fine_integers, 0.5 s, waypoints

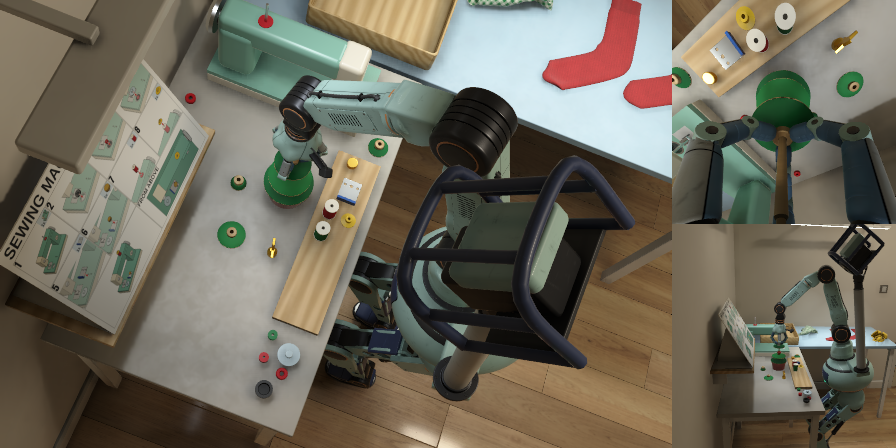R 351 -75 172, 1 -1 -100, 88 47 1, 16, tips 0 -18 132, 14 8 131, -13 7 132. Base. Camera 233 579 1637, -1 -36 -93, -93 -35 14
35150,-7464,17209,16145,26801,15,1636,0,-1801,13191,1359,759,13131,-1320,705,13208,0,0,0

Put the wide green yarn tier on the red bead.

35151,-7462,17630,16144,26798,16,2383,0,-2255,13206,1774,987,13154,-1740,973,13249,3,0,0
